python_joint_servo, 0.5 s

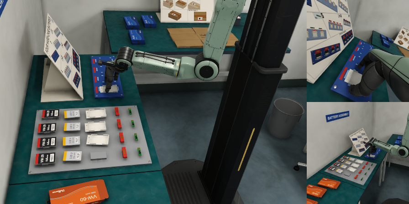R joints 21 -2 96 -33 -72 81, 489 -258 39, 23 -1 -97, -5 -100 0, 43, tips 19 13 148, 19 98 150, 8 52 90, -14 48 79. Torso joints 773. Base. Camera 628 1054 911, -23 -77 -59, -97 21 9
arm.servo_j([0.362, -0.030, 1.667, -0.577, -1.259, 1.408])
arm.gripper.move(0.043)
arm.move_thumb(0.019, 0.013, 0.148)
arm.move_index(0.019, 0.098, 0.150)
arm.move_middle(0.008, 0.052, 0.090)
arm.move_ring(-0.014, 0.048, 0.079)
torso.move(0.773)
base.move(0.000, 0.000, 0.000)

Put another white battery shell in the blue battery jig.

arm.servo_j([0.145, -0.034, 1.735, -0.636, -1.442, 1.571])
arm.gripper.move(0.040)
arm.move_thumb(0.019, 0.015, 0.149)
arm.move_index(0.019, 0.097, 0.150)
arm.move_middle(0.008, 0.052, 0.089)
arm.move_ring(-0.014, 0.048, 0.080)
